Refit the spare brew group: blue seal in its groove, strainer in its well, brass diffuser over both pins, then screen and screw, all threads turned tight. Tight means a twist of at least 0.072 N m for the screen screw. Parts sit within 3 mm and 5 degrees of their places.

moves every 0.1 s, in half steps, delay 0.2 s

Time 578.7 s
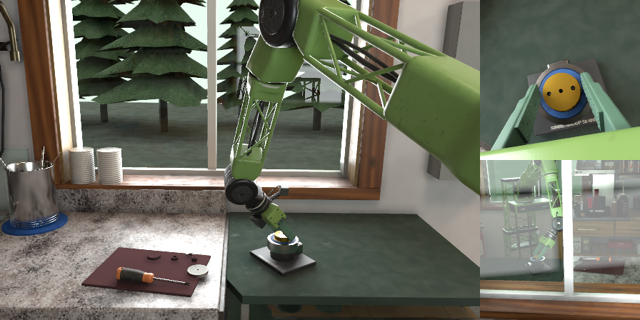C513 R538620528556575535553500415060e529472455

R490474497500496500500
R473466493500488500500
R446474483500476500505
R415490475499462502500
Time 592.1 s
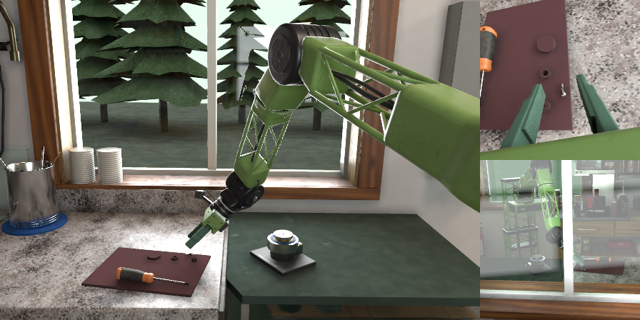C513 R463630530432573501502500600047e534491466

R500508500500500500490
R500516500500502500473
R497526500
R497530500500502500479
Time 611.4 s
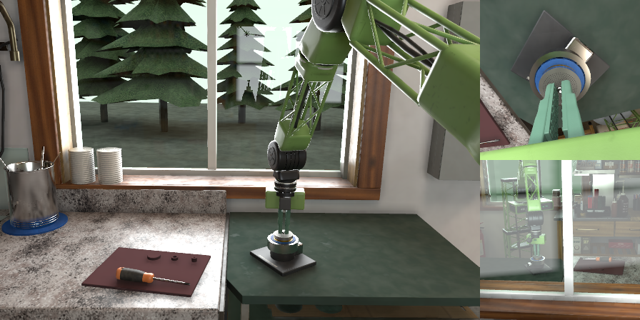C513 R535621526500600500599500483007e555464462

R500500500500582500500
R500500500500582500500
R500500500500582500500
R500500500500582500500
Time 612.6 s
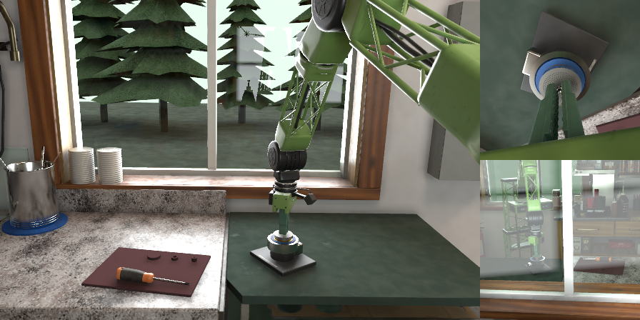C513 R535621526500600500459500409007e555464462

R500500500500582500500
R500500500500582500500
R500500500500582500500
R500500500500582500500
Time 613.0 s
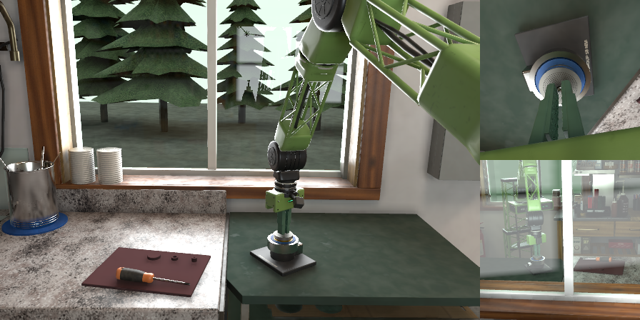C513 R535621526500600500414500448007e555464462

R500500500500582500500
R500500500500582500500
R500500500500582500500
R500500500500582500500
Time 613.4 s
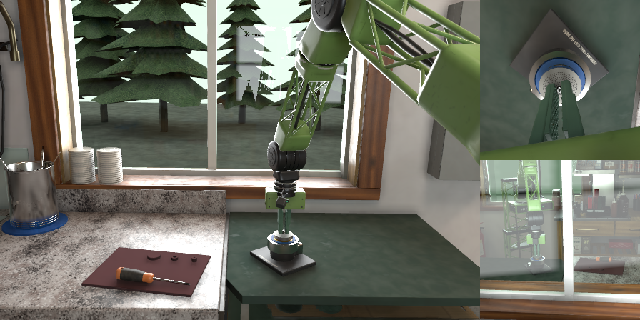C513 R535621526500600500400500499007e555464462

R500500500500582500500
R500500500500582500500
R500500500500582500500
R500500500500582500500
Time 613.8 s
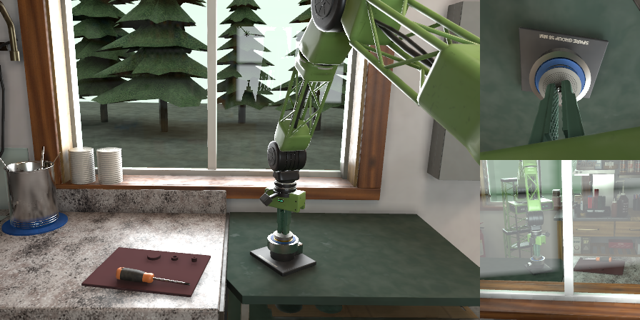C513 R535622526500600500417500556007e555464462

R500500500500582500500
R500500500500582500500
R500500500500582500500
R500500500500582500500
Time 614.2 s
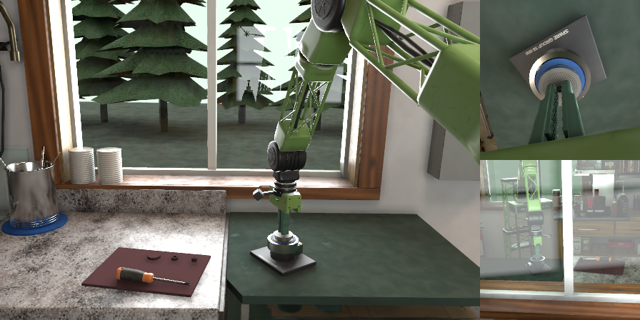C513 R535622526500600500464500593007e555464462

R500500500500582500500
R500500500500582500500
R500500500500582500500
R500500500500582500500
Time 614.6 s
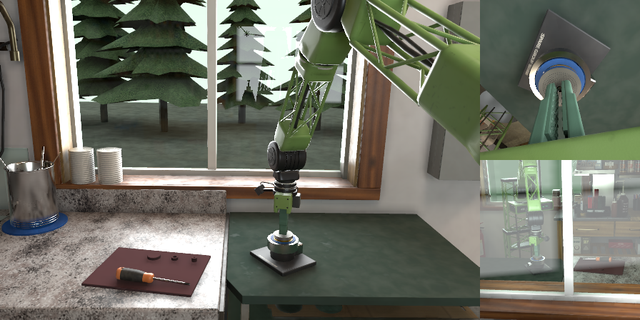C513 R535622526500600500532500595007e555464462

R500500500500582500500
R500500500500564500500
R500500500500532500500
hold
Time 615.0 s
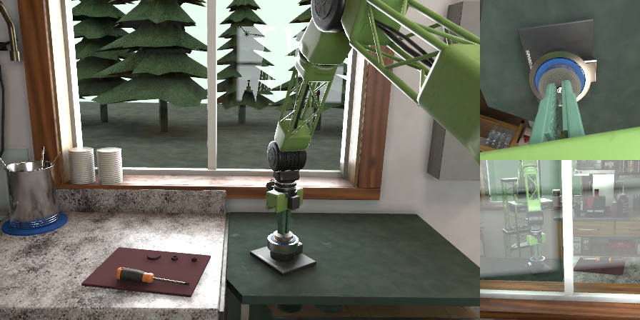C513 R535622526500600500579500561007e555464462

hold
R500500500500500500510
R500498500500500500506
hold
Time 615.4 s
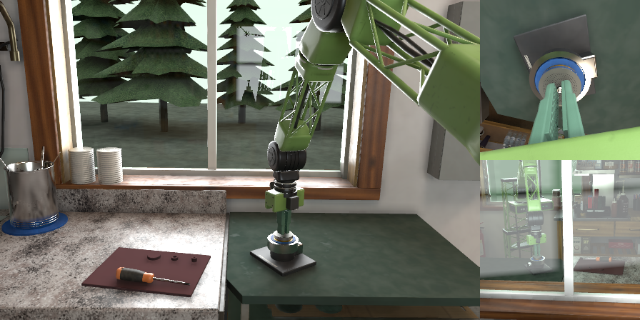C513 R535622526500600500584500554007e555464462

hold
R500500500500494500500
R500500500500466500500
R500500500500436500500
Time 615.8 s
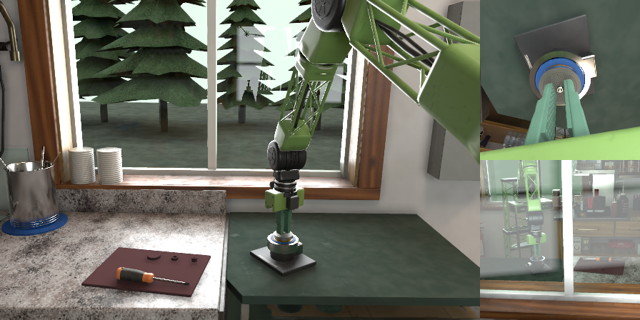C513 R535621526500600500584500554014e555464462

R500500500500420500500
R500500500500418500500
R500500500500418500500
R500500500500418500500
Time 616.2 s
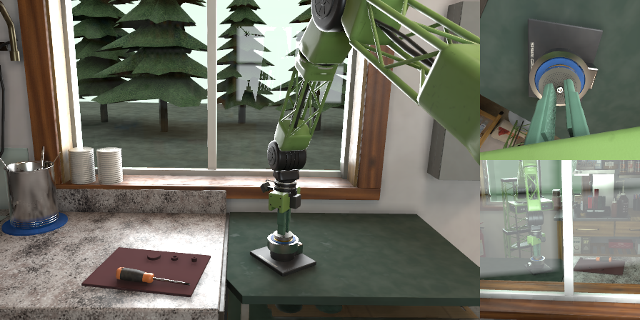C513 R535621526500600500557500582014e555464462

R500500500500418500500
R500500500500418500500
R500500500500418500500
R500500500500418500500
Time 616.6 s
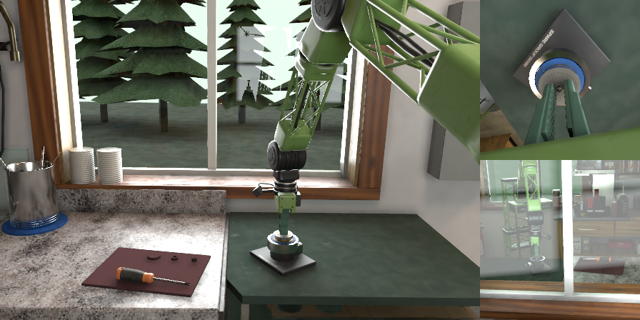C513 R535621526500600500492500600014e555464462

R500500500500418500500
R500500500500418500500
R500500500500418500500
R500500500500418500500
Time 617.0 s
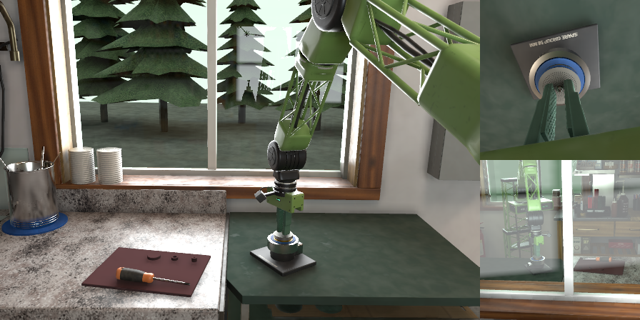C513 R535621526500600500436500577014e555464462

R500500500500418500500
R500500500500418500500
R500500500500418500500
R500500500500418500500
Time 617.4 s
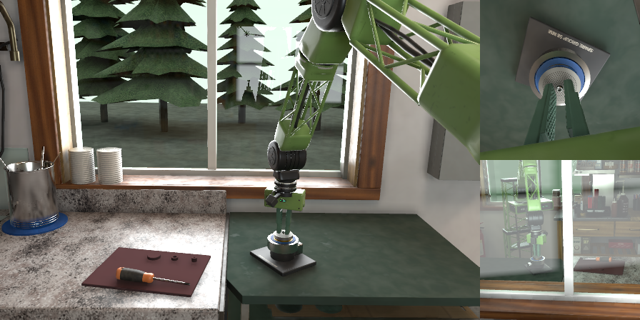C513 R535621526500600500404500527014e555464462

R500500500500418500500
R500500500500418500500
R500500500500418500500
R500500500500418500500
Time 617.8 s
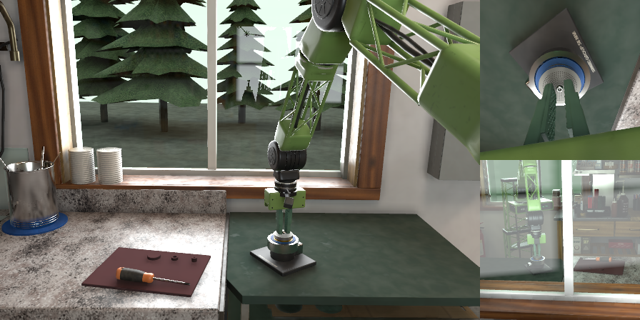C513 R535621526500600500406500467014e555464462

R500500500500418500500
R501500498500418500500
R501500498500416500500
R500500500500416500500
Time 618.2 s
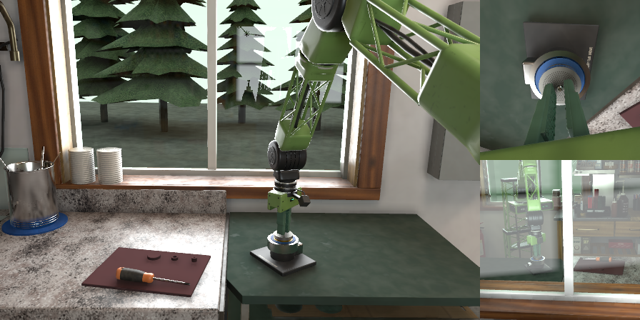C513 R535621526500600500442500419014e555464462

R499500502500418500500
R500500500500418500500
R500500500500418500500
R500500500500418500500
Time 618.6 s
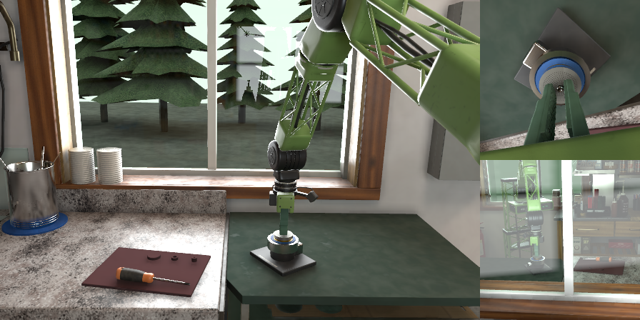C513 R535621526500600500499500400014e555464462

R500500500500418500500
R500500500502418501500
R500500500502418501500
R500500500500418500500
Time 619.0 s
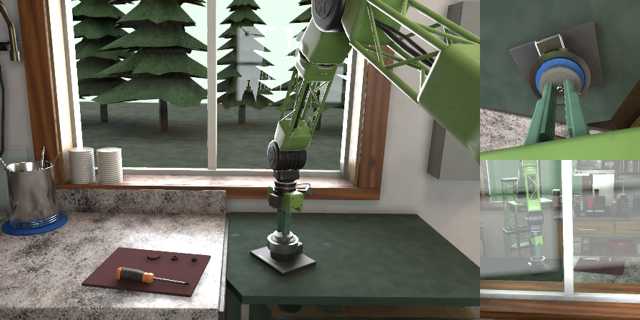C513 R535621526500600500557500418014e555464462

R500500500501418498500
R500500500500418500500
R500500500500418500500
R502502501500428500500
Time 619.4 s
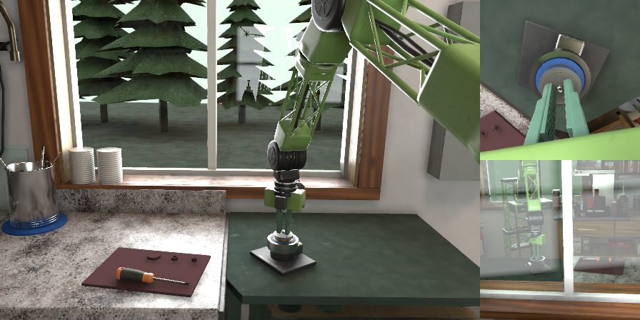C513 R535621526500600500591500458014e555464462

R500500500500458500500
hold
hold
R500502500500500500496
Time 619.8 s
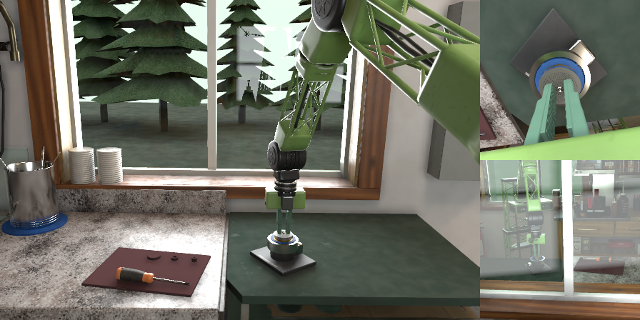C513 R535621526500600500600500505014e555464462

hold
hold
hold
R500500500500502500490
hold
